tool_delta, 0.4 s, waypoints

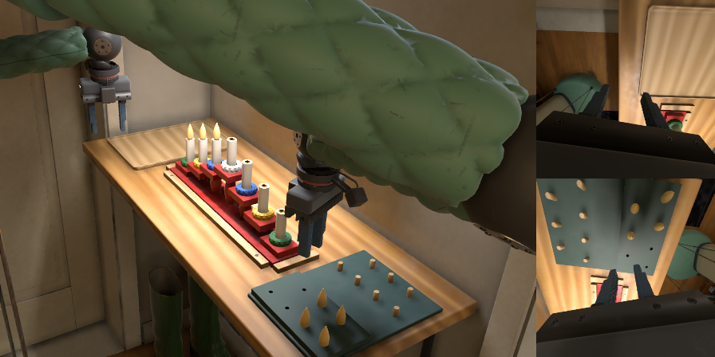R 102 569 844, 0 100 0, -58 0 -81, 28. L -358 577 1328, 0 100 0, 92 0 38, 56. Base. Camera 684, 2 47 88, 100 -5 0

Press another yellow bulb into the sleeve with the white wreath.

R547522539500500500500 L500500500 B500500500
